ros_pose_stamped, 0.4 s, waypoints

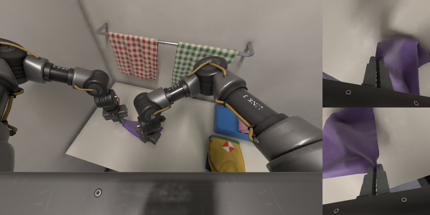R 336 71 142, 4 11 -99, -54 -83 -12, 4. L 437 227 150, 0 -5 -100, 20 -98 4, 4. Base. Head 0 56. Camera 121 1 757, 56 0 -83, 0 -100 0
right_pose: {position: {x: 0.3356, y: 0.0714, z: 0.1417}, orientation: {x: -0.957, y: 0.283, z: -0.001, w: 0.060}}
right_gripper: {position: 0.0040}
left_pose: {position: {x: 0.4369, y: 0.2270, z: 0.1496}, orientation: {x: 0.995, y: 0.101, z: -0.004, w: 0.023}}
left_gripper: {position: 0.0037}
base: {forward: 0.0000, left: 0.0000, turn_left: 0.000}
head: {pan: 0.001, tilt: 0.977}

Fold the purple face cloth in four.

right_pose: {position: {x: 0.3288, y: 0.0495, z: 0.1745}, orientation: {x: -0.953, y: 0.299, z: -0.001, w: 0.055}}
right_gripper: {position: 0.0000}
left_pose: {position: {x: 0.4356, y: 0.2036, z: 0.1782}, orientation: {x: 0.999, y: -0.036, z: -0.008, w: 0.034}}
left_gripper: {position: 0.0000}
base: {forward: 0.0002, left: 0.0000, turn_left: 0.000}
